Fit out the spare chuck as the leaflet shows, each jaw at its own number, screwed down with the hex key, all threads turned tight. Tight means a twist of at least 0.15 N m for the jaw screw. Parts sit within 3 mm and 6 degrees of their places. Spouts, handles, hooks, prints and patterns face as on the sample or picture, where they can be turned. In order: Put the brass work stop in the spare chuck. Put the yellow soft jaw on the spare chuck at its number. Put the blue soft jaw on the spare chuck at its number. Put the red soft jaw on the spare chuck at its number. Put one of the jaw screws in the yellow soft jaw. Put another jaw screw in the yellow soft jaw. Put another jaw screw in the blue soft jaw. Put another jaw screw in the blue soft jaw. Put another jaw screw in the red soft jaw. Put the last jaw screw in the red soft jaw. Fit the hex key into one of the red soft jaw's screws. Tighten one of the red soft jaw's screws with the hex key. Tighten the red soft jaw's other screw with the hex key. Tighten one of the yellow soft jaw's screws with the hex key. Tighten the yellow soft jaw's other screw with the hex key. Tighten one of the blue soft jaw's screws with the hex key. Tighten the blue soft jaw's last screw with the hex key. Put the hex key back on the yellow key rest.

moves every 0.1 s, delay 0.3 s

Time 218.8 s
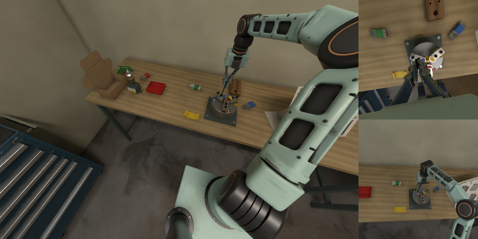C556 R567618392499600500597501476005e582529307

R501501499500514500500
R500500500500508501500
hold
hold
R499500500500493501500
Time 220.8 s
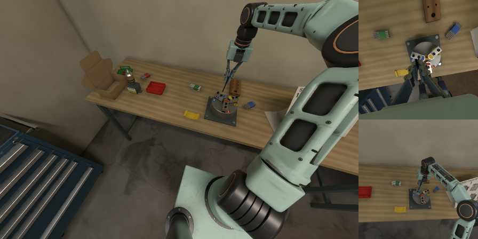C556 R566610392499600500598501481005e581527306

R495495504500481499500
R495495504499481500500e502507505
R495496504499481500500e502507505
R495497504500481500500e502506505
R494497504500481500500
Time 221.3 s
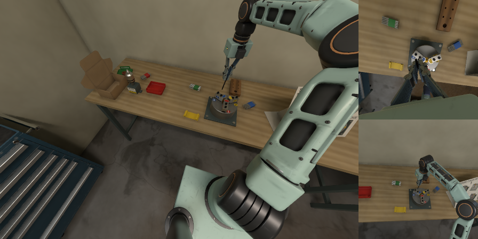C556 R564608394500600500599500514005e581529307

R495499503500481500500
R496502503500484500500
R497503503500488500500
R498503502500495500500
R499503501500502500500
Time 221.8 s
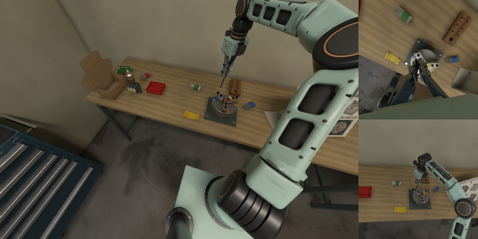C556 R561606396500600500586500551005e581532310

R500503500500505500500
R500502500500505500500
R500501500
R500501500
hold
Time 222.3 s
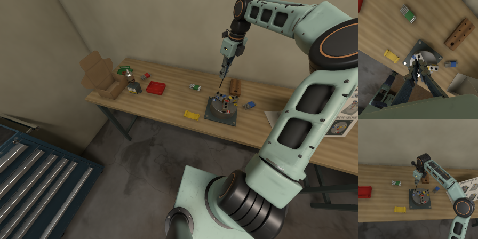C556 R560607397500600500582501557005e581533311

hold
hold
R500504500500500499500
R500509500
R500514500499501499500
R501515499
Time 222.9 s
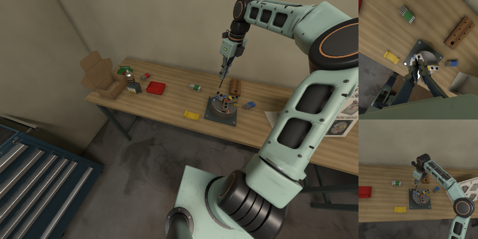C556 R560608397500600500583500555005e581533311

R500512500499501500500
R500507500
R500504500
hold
hold
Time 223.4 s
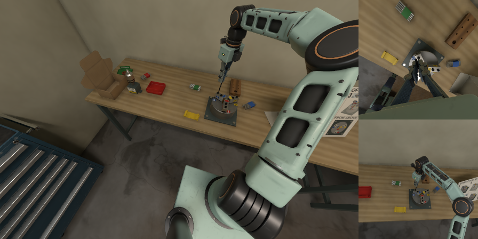C556 R560614397501600499584500554005e581535313

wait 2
R500501500
R500502500
R501503500
hold
R500502500
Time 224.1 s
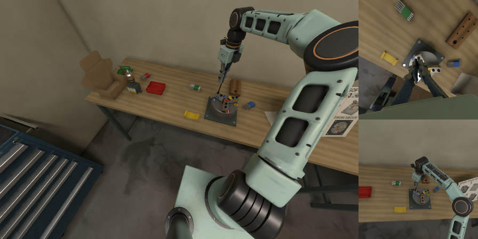C556 R560615397501600498584500554005e581535313

R499503500
R500504500
R500505500
hold
hold
